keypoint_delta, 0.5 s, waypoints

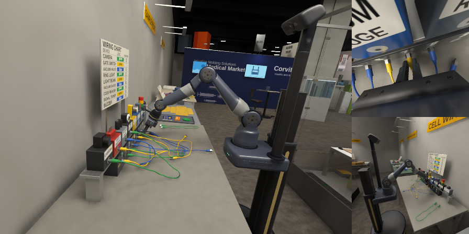R -178 420 1093, -46 89 1, 1 -1 100, 12. Base. Camera 474, 2 26 97, 100 -9 0

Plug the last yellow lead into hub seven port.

R500501500500500487500500512 B501500500
